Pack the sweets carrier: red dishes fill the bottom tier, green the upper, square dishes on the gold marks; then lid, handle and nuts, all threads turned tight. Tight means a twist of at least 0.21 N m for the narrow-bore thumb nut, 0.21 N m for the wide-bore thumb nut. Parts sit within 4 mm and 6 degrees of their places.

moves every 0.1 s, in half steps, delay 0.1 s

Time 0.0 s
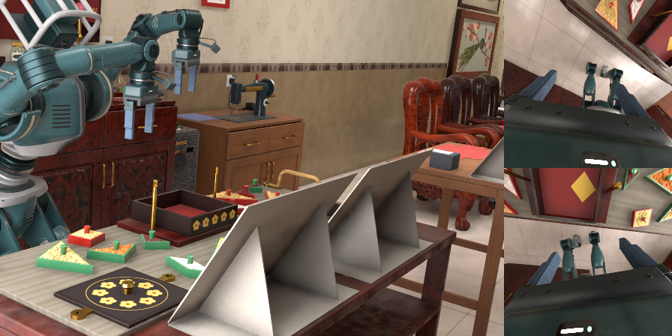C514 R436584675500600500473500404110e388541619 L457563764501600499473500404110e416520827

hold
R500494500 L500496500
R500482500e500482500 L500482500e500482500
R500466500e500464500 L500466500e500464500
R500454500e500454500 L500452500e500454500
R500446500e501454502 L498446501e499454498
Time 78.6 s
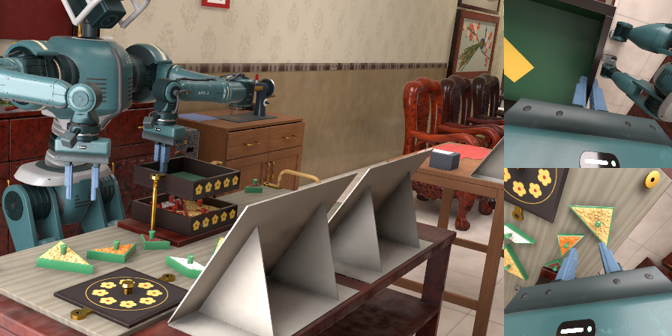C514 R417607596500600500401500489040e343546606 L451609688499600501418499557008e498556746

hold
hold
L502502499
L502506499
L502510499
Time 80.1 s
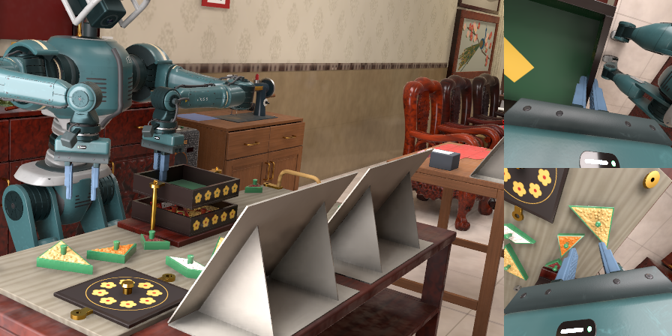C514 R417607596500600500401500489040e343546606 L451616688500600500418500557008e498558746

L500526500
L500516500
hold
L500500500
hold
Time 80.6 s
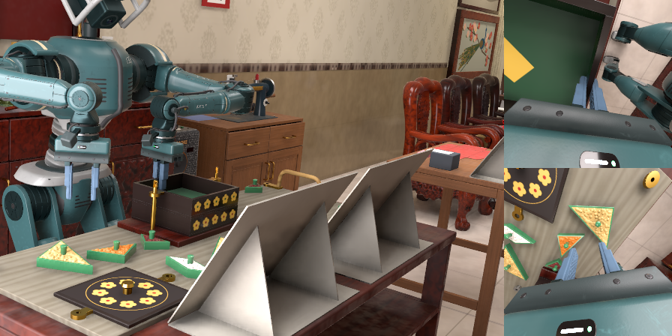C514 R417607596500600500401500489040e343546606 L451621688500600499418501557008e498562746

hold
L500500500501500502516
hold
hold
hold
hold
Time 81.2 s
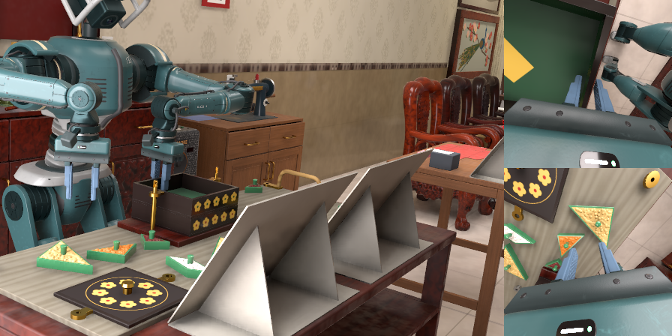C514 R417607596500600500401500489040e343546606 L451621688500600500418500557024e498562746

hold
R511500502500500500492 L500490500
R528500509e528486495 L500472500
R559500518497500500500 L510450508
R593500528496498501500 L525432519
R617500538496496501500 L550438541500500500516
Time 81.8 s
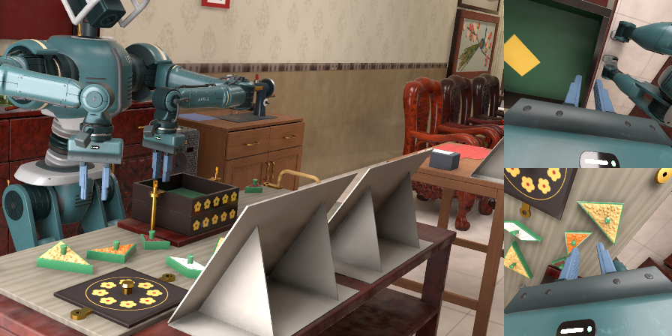C514 R426607598500600499401500489032e349543605 L452613689500600500418500557024e498558747

R629498542496496498500 L579464564
R632500542496498498500 L599490580
R630500543494498499500e630488529 L604500583
R629500542494498499500 L604500583
R629498539494498499500 L603500585
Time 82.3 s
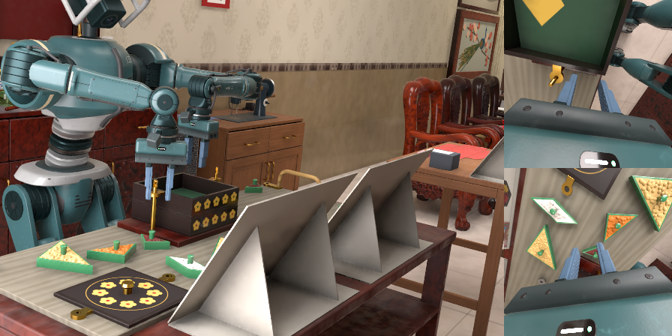C514 R460607609500600495401499486032e383541607 L475607707499600500418500557040e504554774

R628504540496498498500 L603500585e481494613
R627516539495498496500 L604500583e475492600
R614540535495498496500 L606500582e472490593
R592572526496498498500 L604502583
R559582515497498500500 L602500580
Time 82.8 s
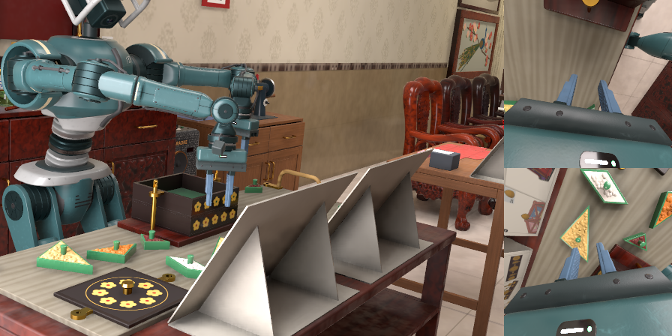C514 R493613620501600491401500485032e415546626 L503607731499600500418499557040e499553803

R528568505 L602498580
R506542498 L583500567
L559500547
L534500525
hold
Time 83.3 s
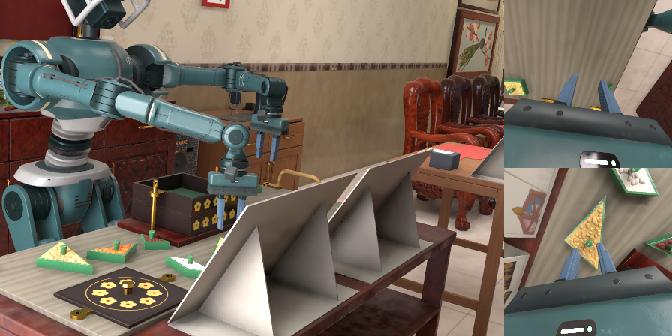C514 R498625621501599490401500484032e424556637 L525607748499600500418499557040e493553816

hold
hold
hold
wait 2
L499500498
hold
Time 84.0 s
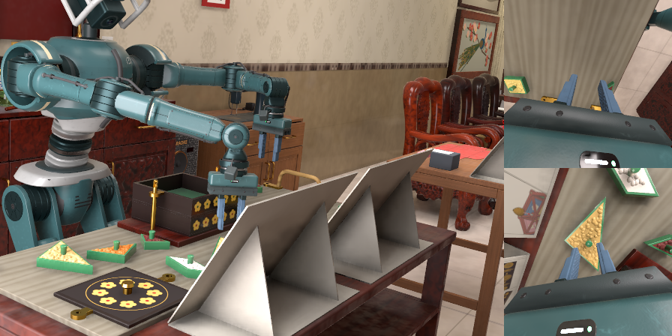C514 R498625621501599490401500484032e424556636 L525607749499600500418499557040e492553816

hold
hold
R500512500
R499524498
R499536498
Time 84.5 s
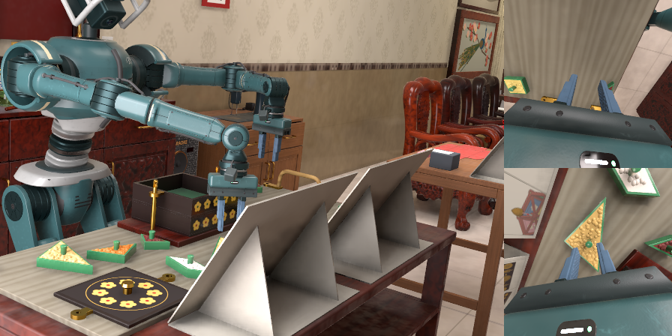C514 R498627621501599490401500484032e424556636 L525606749499600500418499557040e492553816

R499540496
R499536498
R500526500
R500516500
hold
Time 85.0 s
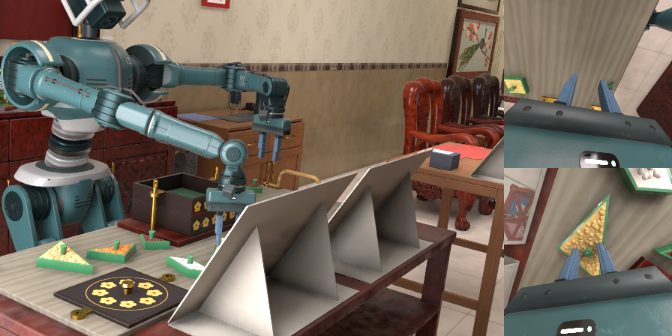C514 R498635620501599490401499484032e425562639 L525607749499600500418499557040e492553816

hold
R500498500500498500468
hold
hold
hold
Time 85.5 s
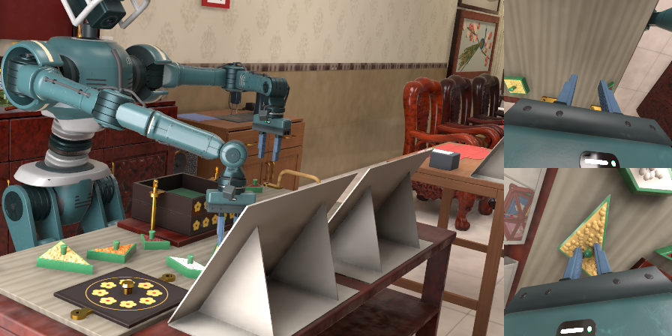C514 R498635620501599490401500483018e425562639 L525607749499600500418499557040e492553816

hold
hold
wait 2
R500482500
R500456500
R500418500
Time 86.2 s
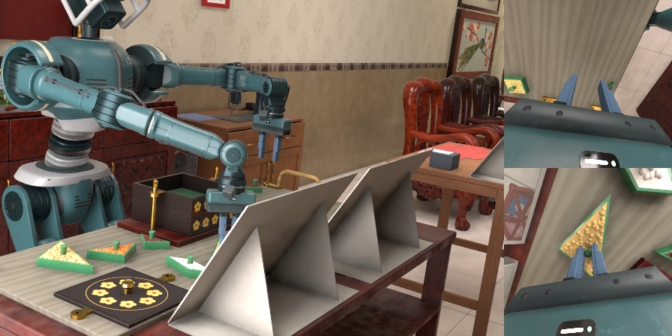C514 R498634620501599490401499483014e425562638 L525607749499600500418499557040e492553816

R497388502
R490372514500504500500
R480376531500508500500
R460400557500514500500
R442426584500520500500e456434465
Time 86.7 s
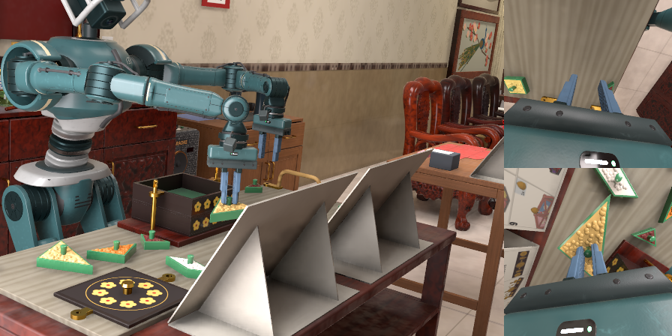C514 R496606623502599489401500486014e420545632 L525607749499600500418499557040e492553816

R432462601501524502500e462450473
R426484610501526502500
R424498611501528502500
R422500613501528502500
R424502611501528502500
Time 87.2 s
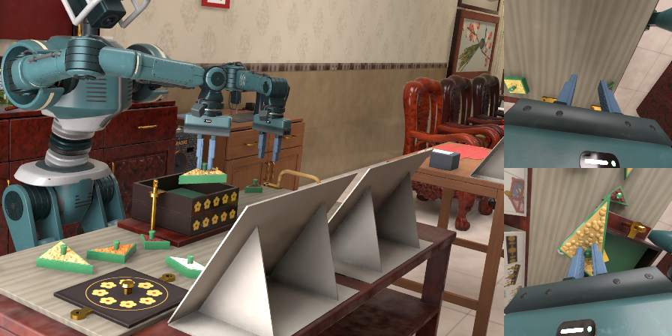C514 R478596650500599489400501508014e411532625 L525607749499600500418499557040e492553816

R425508613501528502500
R431520607501526502500e518486522
R436532598501522502500
R459540563501514502500
R480540531501508502500
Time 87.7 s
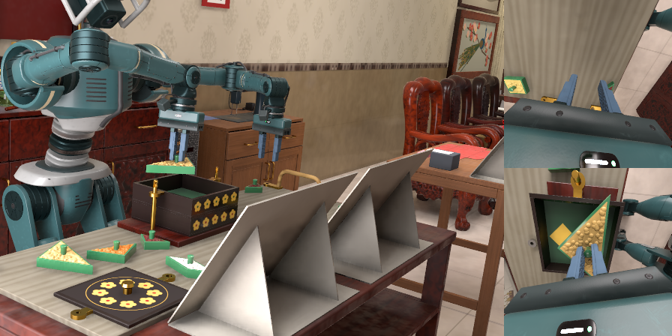C514 R460599678497599490405501531014e413529629 L525607749499600500418499557040e492553816

R494526509
hold
hold
hold
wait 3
R500506500
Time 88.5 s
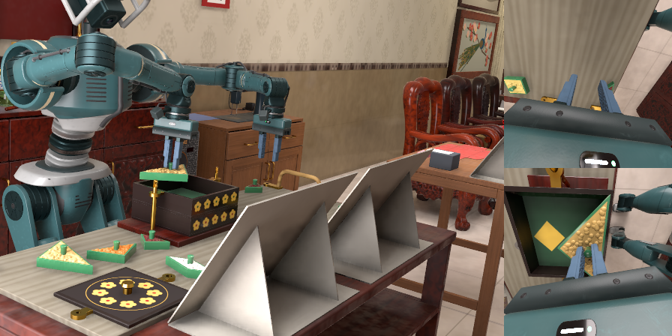C514 R457605682496599490406500535014e415531630 L525607749499600500418499557040e492553816

R500514500
R498524501
R498530501
R500528500
R500522500
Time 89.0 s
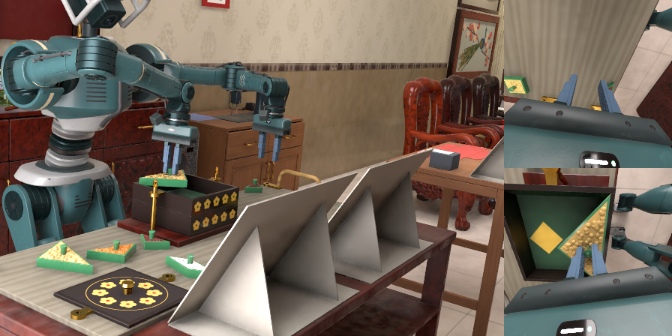C514 R457610682496599490406500534014e416534630 L525607749499600500418499557040e492553816

R498522501
R498524501
R497522502
R498516501
R498508501
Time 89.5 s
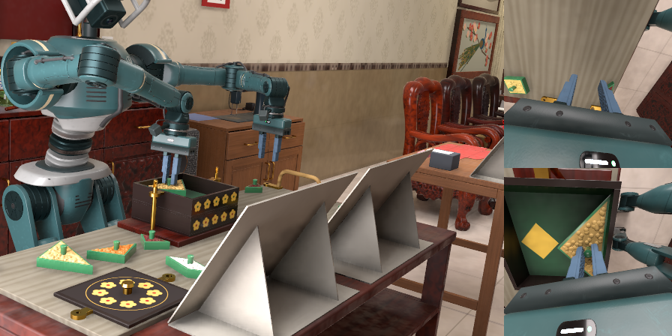C514 R456617682496599490406500535014e418538630 L525607749499600500418499557040e492553816

hold
hold
hold
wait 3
R498500501500500500512
hold
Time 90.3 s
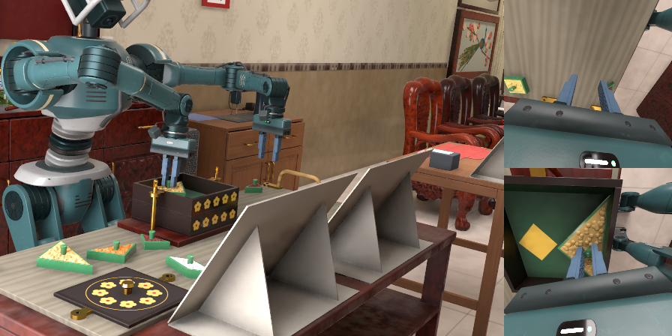C514 R456618682496599490406500535014e418538630 L525607749499600500418499557040e492553816

hold
hold
R500490500
R500474500
R495448493
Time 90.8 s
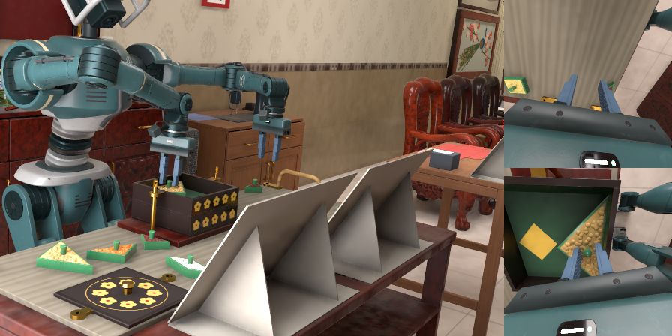C514 R456616683496599490406500535026e417537630 L525607749499600500418499557040e492553816

R487422478
R475422449502500499506e441454461
R459448416502502499500
R446476394503502500500
R442492385504502499500
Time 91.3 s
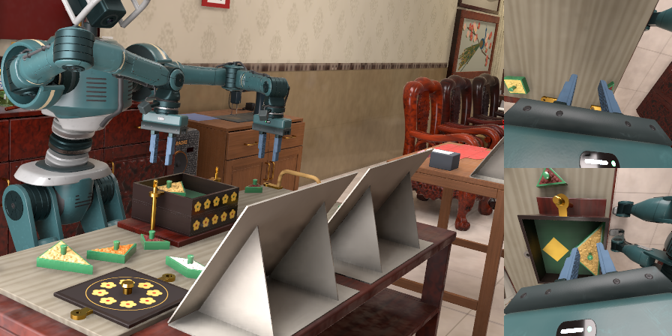C514 R449600669497600491406500535032e405528622 L525607749499600500418499557040e492553816

R442498385504502499500
R442500385503504500500e378516454
R443502386502504499500e381518469
R442500385502502499500e379524477
R443500386503502500500e389526487
